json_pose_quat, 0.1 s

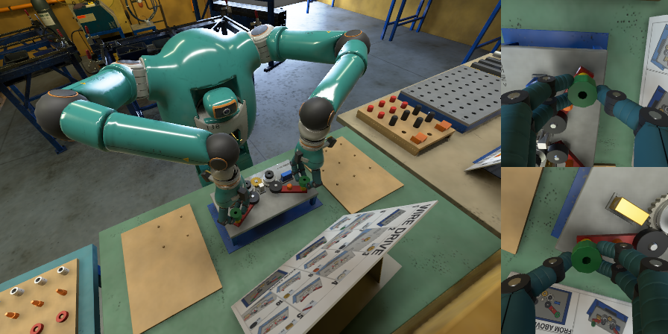R 487 -117 114, -1 0 -100, -52 86 0, 21, tips 0 -19 145, 12 21 147, -12 18 146. L 487 109 113, 0 0 -100, 100 -1 0, 21, tips 0 19 145, 12 -19 146, -12 -19 146. Base. Camera 809 -193 650, -62 26 -74, 46 89 -7
{"right": {"position": [0.487, -0.117, 0.114], "rotation": [0.002, 0.268, -0.963, -0.002], "gripper": 0.021, "thumb": [0.000, -0.019, 0.145], "index": [0.012, 0.021, 0.147], "middle": [-0.012, 0.018, 0.146]}, "left": {"position": [0.487, 0.109, 0.113], "rotation": [0.000, -0.711, -0.703, 0.002], "gripper": 0.021, "thumb": [0.000, 0.019, 0.145], "index": [0.012, -0.019, 0.146], "middle": [-0.012, -0.019, 0.146]}, "base": [0.000, 0.000, 0.000]}

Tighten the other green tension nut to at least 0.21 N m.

{"right": {"position": [0.486, -0.118, 0.114], "rotation": [0.004, 0.018, -1.000, 0.002], "gripper": 0.007, "thumb": [0.000, 0.007, 0.132], "index": [0.012, -0.003, 0.138], "middle": [-0.012, -0.002, 0.138]}, "left": {"position": [0.487, 0.108, 0.114], "rotation": [0.001, -0.866, -0.500, 0.002], "gripper": 0.007, "thumb": [0.000, -0.006, 0.132], "index": [0.012, 0.001, 0.138], "middle": [-0.012, 0.001, 0.138]}}
